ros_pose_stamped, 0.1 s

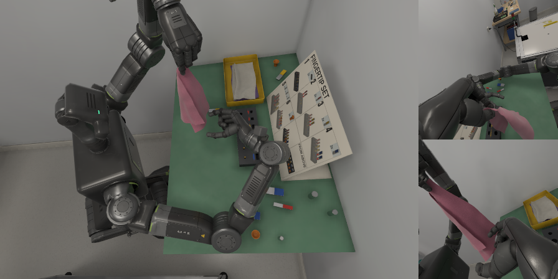R 425 -94 276, -86 46 -20, 47 88 1, 39, tips 15 10 125, 15 84 125, 6 44 74, -10 40 66, -21 39 60. L 401 -20 468, -13 -2 -99, -15 99 0, 0, tips 14 -38 125, 17 -52 126, 6 -45 63, -10 -43 56, -22 -42 51. Base. Camera 366 -441 846, 5 46 -89, 92 -38 -14
right_pose: {position: {x: 0.4254, y: -0.0939, z: 0.2759}, orientation: {x: -0.184, y: -0.753, z: -0.156, w: 0.612}}
right_gripper: {position: 0.0394}
right_thumb: {thumb_x: 0.0150, thumb_y: 0.0096, thumb_z: 0.1246}
right_index: {index_x: 0.0150, index_y: 0.0842, index_z: 0.1253}
right_middle: {middle_x: 0.0063, middle_y: 0.0437, middle_z: 0.0745}
right_ring: {ring_x: -0.0099, ring_y: 0.0399, ring_z: 0.0664}
right_little: {little_x: -0.0214, little_y: 0.0388, little_z: 0.0601}
left_pose: {position: {x: 0.4006, y: -0.0202, z: 0.4681}, orientation: {x: 0.075, y: -0.995, z: 0.005, w: 0.065}}
left_gripper: {position: 0.0000}
left_thumb: {thumb_x: 0.0136, thumb_y: -0.0382, thumb_z: 0.1250}
left_index: {index_x: 0.0167, index_y: -0.0520, index_z: 0.1257}
left_middle: {middle_x: 0.0062, middle_y: -0.0447, middle_z: 0.0628}
left_ring: {ring_x: -0.0101, ring_y: -0.0434, ring_z: 0.0556}
left_little: {little_x: -0.0219, little_y: -0.0417, little_z: 0.0507}
base: {forward: 0.0000, left: 0.0000, turn_left: 0.000}

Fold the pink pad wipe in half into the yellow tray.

right_pose: {position: {x: 0.4274, y: -0.0931, z: 0.2858}, orientation: {x: -0.184, y: -0.753, z: -0.156, w: 0.612}}
right_gripper: {position: 0.0395}
right_thumb: {thumb_x: 0.0151, thumb_y: 0.0094, thumb_z: 0.1245}
right_index: {index_x: 0.0150, index_y: 0.0843, index_z: 0.1253}
right_middle: {middle_x: 0.0063, middle_y: 0.0437, middle_z: 0.0746}
right_ring: {ring_x: -0.0099, ring_y: 0.0399, ring_z: 0.0665}
right_little: {little_x: -0.0213, little_y: 0.0388, little_z: 0.0602}
left_pose: {position: {x: 0.4034, y: -0.0203, z: 0.4794}, orientation: {x: 0.075, y: -0.995, z: 0.004, w: 0.065}}
left_gripper: {position: 0.0004}
left_thumb: {thumb_x: 0.0165, thumb_y: -0.0562, thumb_z: 0.1185}
left_index: {index_x: 0.0197, index_y: -0.0351, index_z: 0.1188}
left_middle: {middle_x: 0.0062, middle_y: -0.0444, middle_z: 0.0629}
left_ring: {ring_x: -0.0104, ring_y: -0.0430, ring_z: 0.0556}
left_little: {little_x: -0.0215, little_y: -0.0417, little_z: 0.0507}
base: {forward: 0.0001, left: 0.0000, turn_left: 0.000}
